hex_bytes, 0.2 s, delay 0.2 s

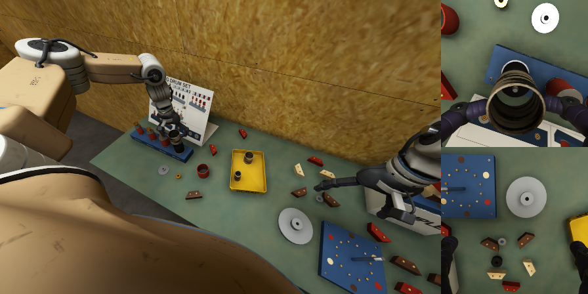R 338 390 129, 0 100 0, -88 0 47, 126, tips 0 -74 146, 0 74 147. L -212 511 466, 1 100 0, -100 0 8, 50, tips 0 35 135, 0 -32 131. Base. Head 28 51. Camera 652, 0 78 62, 100 0 0

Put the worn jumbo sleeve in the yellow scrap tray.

8048047FE8008008000008008008008008008008CC6417DC7EB8147A9B9D800800800800800800800800800800800
